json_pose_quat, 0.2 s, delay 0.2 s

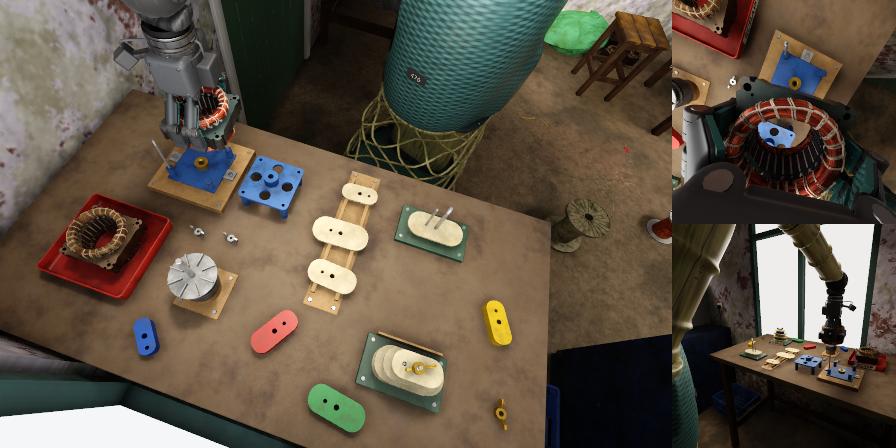R 753 -125 187, 0 0 -100, -86 -51 0, 101. Camera 938 293 642, -38 -23 -89, -66 75 9
{"arm": {"position": [0.753, -0.125, 0.187], "rotation": [0.001, 0.869, -0.495, -0.002], "gripper": 0.101}}

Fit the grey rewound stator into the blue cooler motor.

{"arm": {"position": [0.771, -0.170, 0.175], "rotation": [0.000, 0.839, -0.544, -0.001], "gripper": 0.091}}
